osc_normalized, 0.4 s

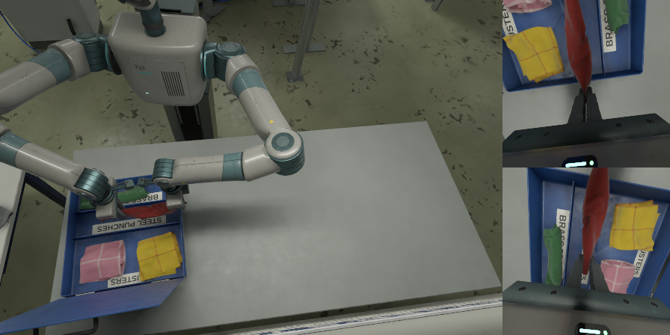R 555 -101 995, 0 0 -100, 97 24 0, 15. L 507 99 995, 0 0 -100, -97 -23 0, 5. Base. Camera 874 332 2045, -45 1 -89, -6 100 4

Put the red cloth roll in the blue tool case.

[0.068, -0.239, 0.001, 0.000, 0.000, 0.000, 0.88, 0.069, -0.239, 0.004, 0.000, 0.000, 0.000, 0.89, 0.000, 0.000, 0.000]
